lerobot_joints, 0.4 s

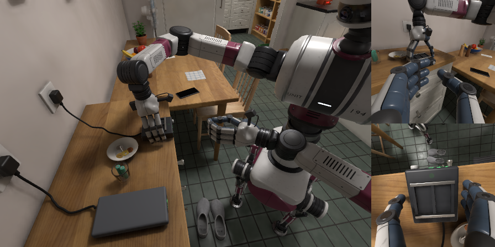R joints 151 76 48 95 -72 -94 -27, 503 -483 32, -12 12 -99, 73 68 0, 118, tips 0 -69 146, 23 68 147, 0 67 147, -23 68 147. L joints 91 10 88 114 1 20 -17, 429 -276 90, 9 -99 -7, -100 -9 0, 15, tips 0 18 145, 23 -15 146, 0 -15 146, -23 -16 147. Torso joints 122. Camera 840 -78 502, -58 -46 -67, -58 81 -4
{"right_j1.pos": 150.9, "right_j2.pos": 75.7, "right_j3.pos": 47.8, "right_j4.pos": 95.3, "right_j5.pos": -71.6, "right_j6.pos": -94.3, "right_j7.pos": -26.9, "right_grip.pos": 94, "right_thumb_x.pos": 0.0, "right_thumb_y.pos": -68.8, "right_thumb_z.pos": 145.6, "right_index_x.pos": 23.0, "right_index_y.pos": 68.0, "right_index_z.pos": 147.1, "right_middle_x.pos": 0.0, "right_middle_y.pos": 67.0, "right_middle_z.pos": 147.0, "right_ring_x.pos": -23.0, "right_ring_y.pos": 68.4, "right_ring_z.pos": 147.1, "left_j1.pos": 91.3, "left_j2.pos": 9.8, "left_j3.pos": 87.8, "left_j4.pos": 113.8, "left_j5.pos": 0.9, "left_j6.pos": 20.1, "left_j7.pos": -17.0, "left_grip.pos": 12, "left_thumb_x.pos": 0.0, "left_thumb_y.pos": 17.7, "left_thumb_z.pos": 144.8, "left_index_x.pos": 23.0, "left_index_y.pos": -15.4, "left_index_z.pos": 146.4, "left_middle_x.pos": 0.0, "left_middle_y.pos": -15.4, "left_middle_z.pos": 146.4, "left_ring_x.pos": -23.0, "left_ring_y.pos": -15.6, "left_ring_z.pos": 146.5, "t1.pos": 121.9}

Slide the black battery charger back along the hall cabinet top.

{"right_j1.pos": 150.7, "right_j2.pos": 75.9, "right_j3.pos": 47.6, "right_j4.pos": 95.5, "right_j5.pos": -71.8, "right_j6.pos": -93.7, "right_j7.pos": -27.0, "right_grip.pos": 84, "right_thumb_x.pos": 0.0, "right_thumb_y.pos": -62.4, "right_thumb_z.pos": 144.4, "right_index_x.pos": 23.0, "right_index_y.pos": 60.5, "right_index_z.pos": 146.6, "right_middle_x.pos": 0.0, "right_middle_y.pos": 59.7, "right_middle_z.pos": 146.5, "right_ring_x.pos": -23.0, "right_ring_y.pos": 61.0, "right_ring_z.pos": 146.6, "left_j1.pos": 91.3, "left_j2.pos": 9.8, "left_j3.pos": 87.8, "left_j4.pos": 113.8, "left_j5.pos": 0.9, "left_j6.pos": 20.0, "left_j7.pos": -17.0, "left_grip.pos": 12, "left_thumb_x.pos": 0.0, "left_thumb_y.pos": 17.6, "left_thumb_z.pos": 144.9, "left_index_x.pos": 23.0, "left_index_y.pos": -15.8, "left_index_z.pos": 146.3, "left_middle_x.pos": 0.0, "left_middle_y.pos": -15.8, "left_middle_z.pos": 146.3, "left_ring_x.pos": -23.0, "left_ring_y.pos": -15.4, "left_ring_z.pos": 146.2, "t1.pos": 121.9}
